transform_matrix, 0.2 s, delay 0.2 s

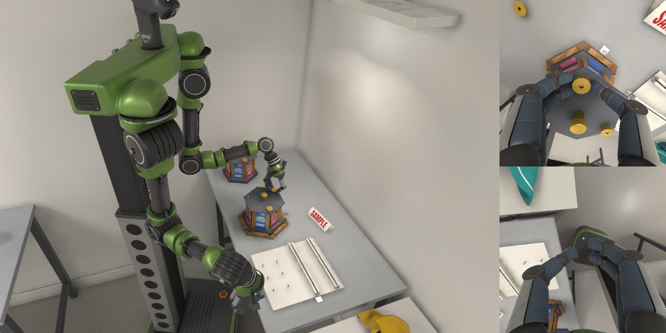R 341 -369 1057, -10 -4 -99, -90 -42 11, 16, tips 0 -17 145, 12 16 146, -12 16 147. L 413 260 1011, -1 0 -100, 80 -60 -1, 24, tips 0 20 144, 12 -22 146, -12 -20 145. Base. Camera 400 -908 2020, -7 80 -60, 100 10 1
right matrix: 0.423 -0.900 -0.103 0.341 -0.906 -0.421 -0.041 -0.369 -0.006 0.111 -0.994 1.057; gripper: 0.016; thumb: 0.000 -0.017 0.145; index: 0.012 0.016 0.146; middle: -0.012 0.016 0.147
left matrix: 0.596 0.803 -0.008 0.413 0.803 -0.596 0.001 0.260 -0.004 -0.007 -1.000 1.011; gripper: 0.024; thumb: 0.000 0.020 0.144; index: 0.012 -0.022 0.146; middle: -0.012 -0.020 0.145
base: 0.000 0.000 0.000

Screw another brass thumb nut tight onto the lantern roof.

right matrix: 0.423 -0.900 -0.103 0.341 -0.906 -0.421 -0.041 -0.369 -0.006 0.110 -0.994 1.057
left matrix: 0.128 0.992 -0.001 0.415 0.992 -0.128 0.002 0.260 0.002 -0.001 -1.000 1.011; gripper: 0.019; thumb: 0.000 0.016 0.145; index: 0.012 -0.016 0.147; middle: -0.012 -0.022 0.146
